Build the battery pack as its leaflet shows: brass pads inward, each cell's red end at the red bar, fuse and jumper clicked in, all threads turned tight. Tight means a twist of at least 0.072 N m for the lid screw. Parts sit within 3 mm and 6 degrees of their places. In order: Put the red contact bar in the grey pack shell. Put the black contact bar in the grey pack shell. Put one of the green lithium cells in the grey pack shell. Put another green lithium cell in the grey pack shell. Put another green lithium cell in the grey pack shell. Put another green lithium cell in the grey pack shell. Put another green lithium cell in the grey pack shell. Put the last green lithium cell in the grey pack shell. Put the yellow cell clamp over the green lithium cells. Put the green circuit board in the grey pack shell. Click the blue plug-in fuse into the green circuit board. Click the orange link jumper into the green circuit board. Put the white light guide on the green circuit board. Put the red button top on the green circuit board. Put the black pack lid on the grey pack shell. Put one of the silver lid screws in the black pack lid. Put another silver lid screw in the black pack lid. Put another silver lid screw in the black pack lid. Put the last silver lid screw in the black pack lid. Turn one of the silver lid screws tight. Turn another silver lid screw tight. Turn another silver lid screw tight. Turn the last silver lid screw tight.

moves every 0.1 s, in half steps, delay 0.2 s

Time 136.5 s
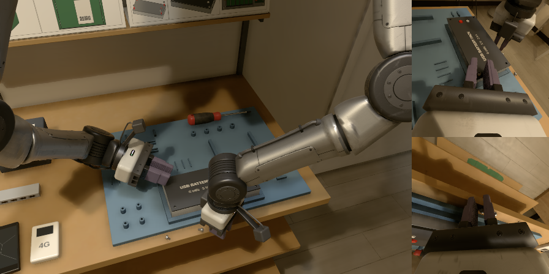C544 R509670352500600500443500418015e572572355 L480653377593532480479500402016e414577338

R502500499500500500485
hold
R500500500
hold
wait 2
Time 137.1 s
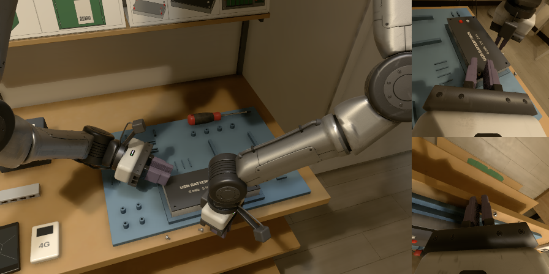C544 R509670352500600500443500418008e572572355 L480653377593532480479500402016e414577338

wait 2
R500480500 L496488498501502509500
R500460500 L492478495504506521500
R504440500498506497500 L484486489511512543500
R508428505495514492500 L475500490516518561500
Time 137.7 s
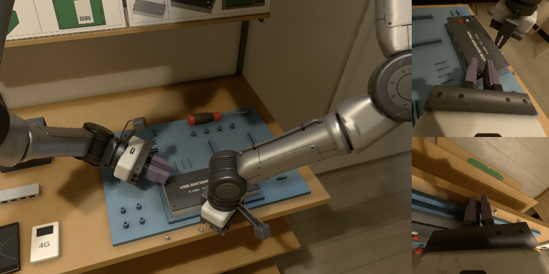C544 R509666352500600500443500418008e574570354 L479651377589539478476500403016e411574336

R514430510491520487500 L470504491520520568500
R518438512486528483500 L470504493525520567500
R520450513483536480500 L468504492526520566500
R525474517473548477500 L467504493529520567500
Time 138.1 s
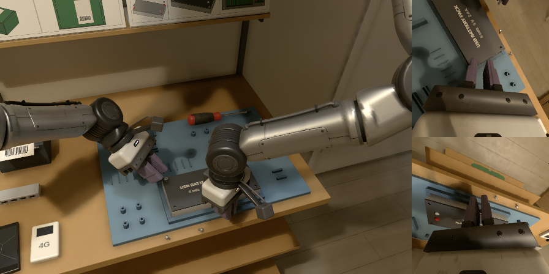C544 R513649354509599489429499430008e578563347 L472651374551583478461500408016e405569331

R530496521467558474500e471498492 L465502497533524566500
R530502524460562476500e468506499 L462496496533542555500
R528502525455566482500 L461492492528566539500
R526502526452568488500 L462490489520582523500e453490519
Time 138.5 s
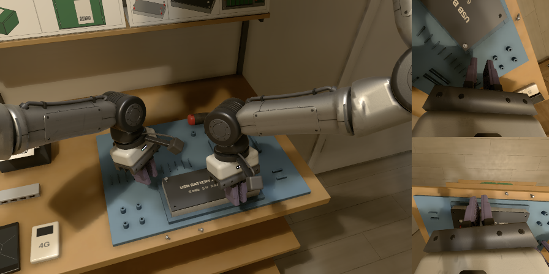C544 R519648359514589457405500468008e572561344 L464651373508600495437501422016e411566324

R525500527450568492500 L469488489510588508500e435488535
R523500528448568500500 L471490488501590502500e433486541
R521500529449568507500 L471490488498590501500e441486541
R520498530454566513500e499524524 L475488487500590500500e444484539
